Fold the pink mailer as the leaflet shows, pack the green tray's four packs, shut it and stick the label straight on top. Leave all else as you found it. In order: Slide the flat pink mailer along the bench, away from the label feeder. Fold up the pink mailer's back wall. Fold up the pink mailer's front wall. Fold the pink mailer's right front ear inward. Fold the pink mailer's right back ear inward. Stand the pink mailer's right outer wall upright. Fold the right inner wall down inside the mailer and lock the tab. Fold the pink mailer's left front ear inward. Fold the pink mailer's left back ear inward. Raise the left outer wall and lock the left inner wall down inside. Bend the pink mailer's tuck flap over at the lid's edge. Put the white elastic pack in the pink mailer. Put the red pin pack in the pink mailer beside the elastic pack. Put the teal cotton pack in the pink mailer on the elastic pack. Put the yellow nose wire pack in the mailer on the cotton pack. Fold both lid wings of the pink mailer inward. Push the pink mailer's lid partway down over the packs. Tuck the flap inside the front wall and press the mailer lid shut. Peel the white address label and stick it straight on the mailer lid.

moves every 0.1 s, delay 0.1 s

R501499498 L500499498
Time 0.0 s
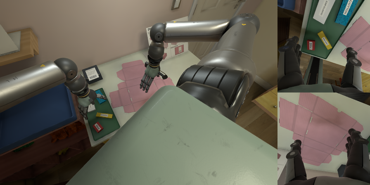C558 R520644357500600499434499425126t500425645i523574647m500574647r477574647e589555346 L435650316499600499566501575126t500576645i523426647m500426647r477426647e403550257 E452558

B498497498
B495490493
R502499499 B489481487
B483472480
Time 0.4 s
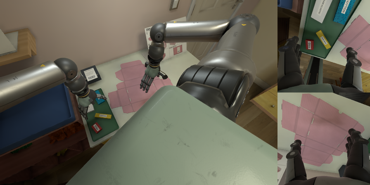C558 R521644357500600499434500425126t500425645i523574647m500574647r477574647e591555347 L436650316500600500566500575126t500576645i523426647m500426647r477426647e405550257 E452558

B478463474
B474457470
B471451466
B468447462
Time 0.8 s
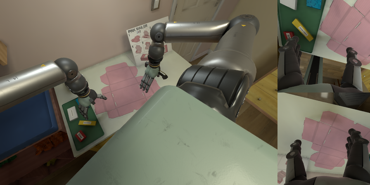C558 R520644357500600499434499425126t500425645i523574647m500574647r477574647e590556346 L435650316500600499567501575126t500576645i523426647m500426647r477426647e404550257 E452558

B466445461
B465445460
B467447461
B468448462
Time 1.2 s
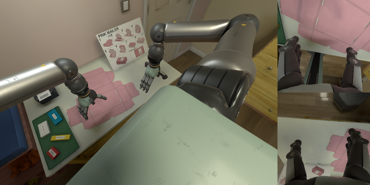C558 R519644357500600499434499425126t500425645i523574647m500574647r477574647e588555346 L435650316499600499567501575126t500576645i523426647m500426647r477426647e403550256 E452558

B471452466
B475459471
B480466475
B484472480
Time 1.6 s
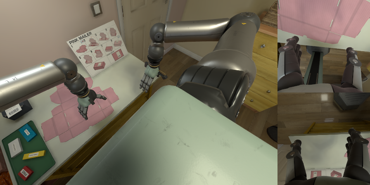C558 R519644357499600499434499425126t500425645i523574647m500574647r477574647e587554346 L434650316499600499566501575126t500576645i523426647m500426647r477426647e401550256 E452558

B490482487
B495491494
hold
hold
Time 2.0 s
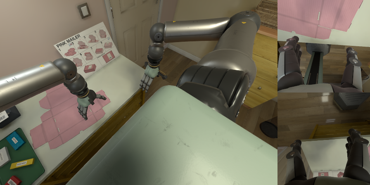C558 R519644357500600499434499425126t500425645i523574647m500574647r477574647e587554346 L434650316499600499566501575126t500576645i523426647m500426647r477426647e401550256 E452558

hold
hold
hold
hold
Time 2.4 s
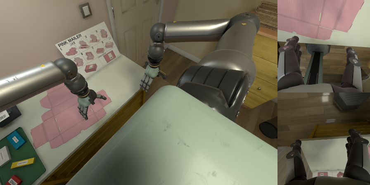C558 R520644357500600499434499425126t500425645i523574647m500574647r477574647e589555346 L435650316500600499566501575126t500576645i523426647m500426647r477426647e403550257 E452558

L500499499
hold
hold
hold
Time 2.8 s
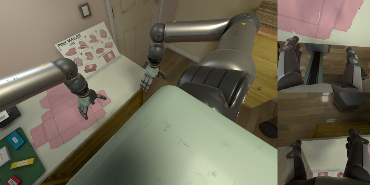C558 R520644357500600499434499425126t500425645i523574647m500574647r477574647e589555346 L435650316500600499566501575126t500576645i523426647m500426647r477426647e403550257 E452558

E511499
E537498
E571496
E601495
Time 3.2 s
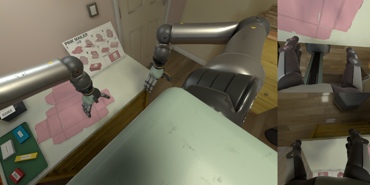C558 R536644353500600499425499434126t500425645i523574647m500574647r477574647e603555334 L446650324499600499576501565126t500576645i523426647m500426647r477426647e407550269 E459557

E622493
E627493
E614494
E587495
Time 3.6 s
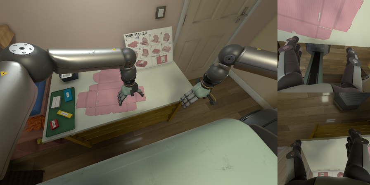C556 R593645319499600500402499480126t500425645i523574647m500574647r477574647e641555268 L500651338499600500598501519126t500576645i523426647m500426647r477426647e439551310 E490556

E552497
hold
hold
hold
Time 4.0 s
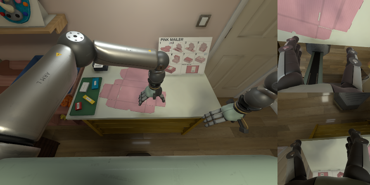C555 R607645301499600500400499498126t500425645i523574647m500574647r477574647e645556242 L519651336499600500600501501126t500576645i523426647m500426647r477426647e454551319 E500555

hold
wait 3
R499499499
R499499500
R498500501501501501500
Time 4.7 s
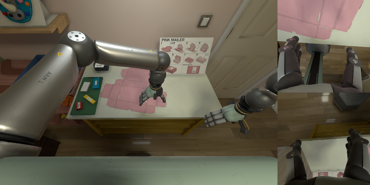C555 R607645301499600500400499498126t500425645i523574647m500574647r477574647e645554243 L520651336499600500600501501126t500576645i523426647m500426647r477426647e454551320 E500555

R498501502502501501500
R497501503502501501500
R496501504502502502500e499503499
R496502506503502502500e499508498
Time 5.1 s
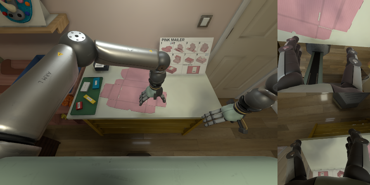C555 R606646302498600502400498500126t500425645i523574647m500574647r477574647e645556242 L520651336499600500600501501126t500576645i523426647m500426647r477426647e454551320 E500555

R495503508503502502500e499506499
R494503509504502502500
R493503510504503503500e500507499
R492504510504503503500e499508502
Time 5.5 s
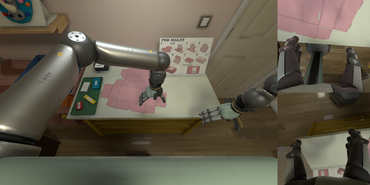C555 R604648307494600507400494503126t500425645i523574647m500574647r477574647e645559242 L520652336499600500600501501126t500576645i523426647m500426647r477426647e454552320 E500555

R491504513505502503500e499507503
R490504515505502504500e499508503
R489504516505502504500e499511503
R489503517505502504500e498510506
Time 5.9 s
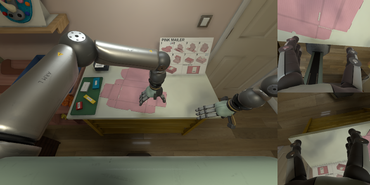C555 R600650313489598514401488506126t500425645i523574647m500574647r477574647e645562243 L520651336499600500600501501126t500576645i523426647m500426647r477426647e454551320 E500555

R488503518505502503500e498509508
R487502519506502503500e498509507
R486501520506502503500e498507509
R486501520505502503500e498506511
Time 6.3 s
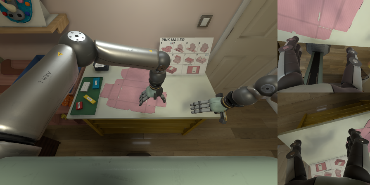C555 R594652322484596522402482508126t500425645i523574647m500574647r477574647e644565247 L520651336499600500600501501126t500576645i523426647m500426647r477426647e454551320 E500555

R487499521506501503500e497506511
R487499521506501502500e497504512
R487499521506501502500e497503513
R488497522506501502500e497502513
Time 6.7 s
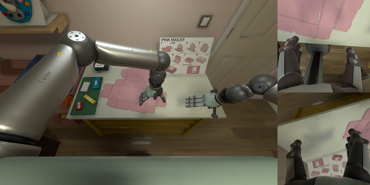C555 R589652331481594528403478508126t500425645i523574647m500574647r477574647e643566250 L520651336499600500600501501126t500576645i523426647m500426647r477426647e454551320 E500555

R489497521505500501500e497501514
R490496521505500501500e497499514
R492495519505500500500e497499513
R493494518505500499500e497498513
